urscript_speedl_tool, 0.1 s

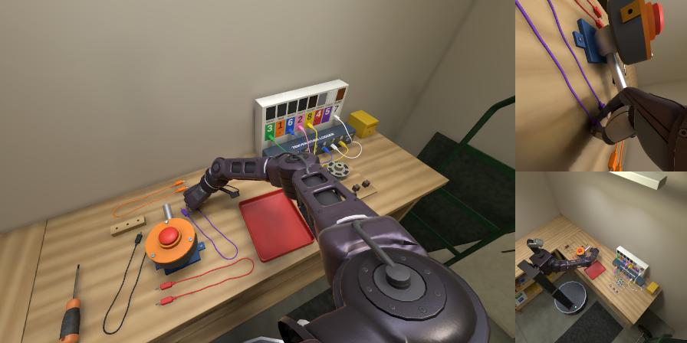R -216 619 428, -32 89 32, -70 0 -72, 2, tips 13 29 104, 13 49 105, 6 37 57, -8 34 51, -18 33 46. Base. Head -37 46. Camera 634, 0 72 69, 100 0 0

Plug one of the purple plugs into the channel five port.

speedl(in_tool([-0.004, 0.004, -0.023, 0.00, 0.00, 0.00]), a=5)
rq_move(255)
set_thumb([0.010, 0.021, -0.005])
set_index([0.003, -0.026, -0.012])
set_middle([0.000, 0.000, -0.015])
set_ring([0.001, -0.001, -0.020])
set_little([-0.005, 0.001, -0.021])
set_base([0.000, 0.000, 0.00])
set_head([0.00, 0.00])
